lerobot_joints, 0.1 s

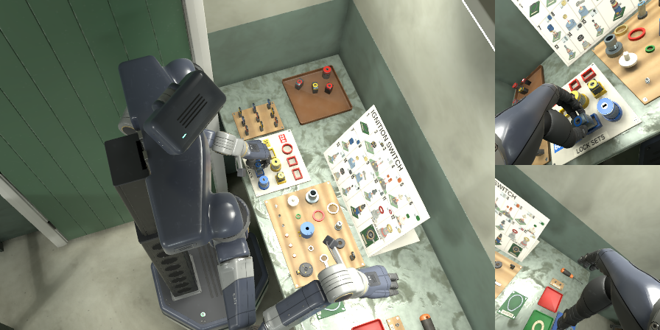R joints 92 80 -47 103 85 -97 5, 381 -446 445, 0 0 -100, 100 0 0, 96, tips 15 -12 123, 21 106 124, 4 106 125, -13 107 122, -28 104 102. L joints -29 -37 -4 121 -27 -54 42, 275 131 64, 0 0 -100, -100 -1 0, 14, tips 15 -30 124, 24 -60 125, 5 -59 125, -10 -42 56, -22 -42 51. Torso joints 708. Base. Camera 23 -690 1838, 11 42 -90, 96 -29 -2
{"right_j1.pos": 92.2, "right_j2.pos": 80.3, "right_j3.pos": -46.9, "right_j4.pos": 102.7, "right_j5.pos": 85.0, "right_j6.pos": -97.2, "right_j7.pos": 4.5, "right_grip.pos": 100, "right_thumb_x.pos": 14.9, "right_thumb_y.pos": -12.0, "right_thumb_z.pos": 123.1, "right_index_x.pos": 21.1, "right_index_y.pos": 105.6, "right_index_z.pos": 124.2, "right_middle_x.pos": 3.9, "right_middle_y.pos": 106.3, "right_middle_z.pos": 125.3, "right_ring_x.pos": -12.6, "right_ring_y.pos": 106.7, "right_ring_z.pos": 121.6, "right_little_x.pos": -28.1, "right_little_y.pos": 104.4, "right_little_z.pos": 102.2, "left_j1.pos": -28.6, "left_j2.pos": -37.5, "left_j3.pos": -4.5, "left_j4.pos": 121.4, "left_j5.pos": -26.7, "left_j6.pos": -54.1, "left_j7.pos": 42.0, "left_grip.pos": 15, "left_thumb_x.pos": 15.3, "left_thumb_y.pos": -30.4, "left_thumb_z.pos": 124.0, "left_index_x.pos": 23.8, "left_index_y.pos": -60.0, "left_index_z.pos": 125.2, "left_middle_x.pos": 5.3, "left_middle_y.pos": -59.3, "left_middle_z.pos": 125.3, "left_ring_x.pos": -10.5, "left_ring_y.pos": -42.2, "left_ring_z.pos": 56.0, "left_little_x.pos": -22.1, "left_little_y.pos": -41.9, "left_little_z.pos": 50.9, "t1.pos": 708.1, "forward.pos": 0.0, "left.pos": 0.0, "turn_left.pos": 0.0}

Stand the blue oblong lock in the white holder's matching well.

{"right_j1.pos": 92.2, "right_j2.pos": 80.3, "right_j3.pos": -46.9, "right_j4.pos": 102.7, "right_j5.pos": 85.0, "right_j6.pos": -97.2, "right_j7.pos": 4.5, "right_grip.pos": 100, "right_thumb_x.pos": 14.9, "right_thumb_y.pos": -12.0, "right_thumb_z.pos": 123.1, "right_index_x.pos": 21.1, "right_index_y.pos": 105.6, "right_index_z.pos": 124.2, "right_middle_x.pos": 3.9, "right_middle_y.pos": 106.3, "right_middle_z.pos": 125.3, "right_ring_x.pos": -12.6, "right_ring_y.pos": 106.7, "right_ring_z.pos": 121.6, "right_little_x.pos": -28.1, "right_little_y.pos": 104.3, "right_little_z.pos": 102.2, "left_j1.pos": -29.1, "left_j2.pos": -37.7, "left_j3.pos": -3.7, "left_j4.pos": 120.8, "left_j5.pos": -26.1, "left_j6.pos": -52.4, "left_j7.pos": 41.4, "left_grip.pos": 0, "left_thumb_x.pos": 18.3, "left_thumb_y.pos": -57.2, "left_thumb_z.pos": 113.9, "left_index_x.pos": 21.5, "left_index_y.pos": -46.5, "left_index_z.pos": 120.3, "left_middle_x.pos": 5.0, "left_middle_y.pos": -45.9, "left_middle_z.pos": 119.1, "left_ring_x.pos": -10.7, "left_ring_y.pos": -42.5, "left_ring_z.pos": 55.9, "left_little_x.pos": -21.7, "left_little_y.pos": -41.9, "left_little_z.pos": 50.8, "t1.pos": 708.1, "forward.pos": 0.0, "left.pos": -0.1, "turn_left.pos": 0.0}
